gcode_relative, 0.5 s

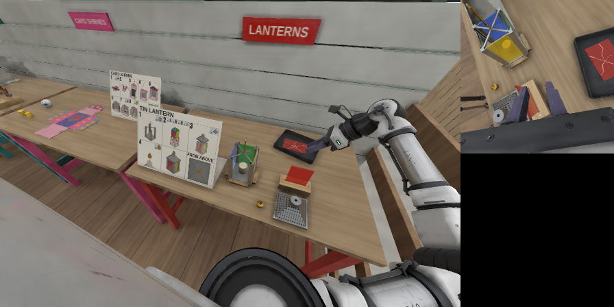R 765 -80 1001, 4 58 -81, 97 -21 -10, 30. Base. Camera 244 33 1406, 64 28 -71, 40 -92 0

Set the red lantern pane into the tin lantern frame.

G91 G1 X-38.9 Y4.4 Z-6.2 A-4.7 B-4.1 C11.9 S30.0
